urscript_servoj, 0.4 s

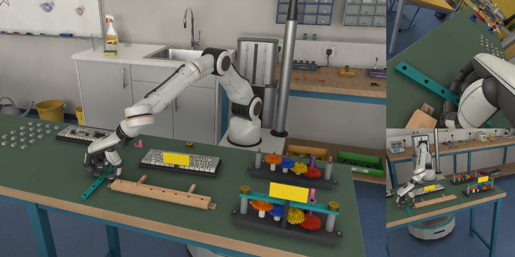R joints 22 38 72 -63 70 66, 686 -388 848, 0 -5 -100, 3 -100 5, 6, tips 24 46 154, 25 85 156, 9 61 97, -14 57 86, -30 57 78. Torso joints 361. Base. Camera 1560 249 1513, -86 -30 -41, -32 95 0
servoj([0.3829, 0.6606, 1.2622, -1.0919, 1.2228, 1.1585])
rq_move(245)
set_thumb([0.024, 0.046, 0.154])
set_index([0.025, 0.085, 0.156])
set_middle([0.009, 0.061, 0.097])
set_ring([-0.014, 0.057, 0.086])
set_little([-0.030, 0.057, 0.078])
set_torso([0.361])
set_base([0.000, 0.000, 0.0000])

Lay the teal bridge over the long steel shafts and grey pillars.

servoj([0.3805, 0.6443, 1.2498, -1.0911, 1.2503, 1.1291])
rq_move(255)
set_thumb([0.026, 0.059, 0.149])
set_index([0.027, 0.072, 0.150])
set_middle([0.009, 0.061, 0.091])
set_ring([-0.014, 0.059, 0.081])
set_little([-0.030, 0.058, 0.074])
set_base([0.000, 0.000, 0.0003])
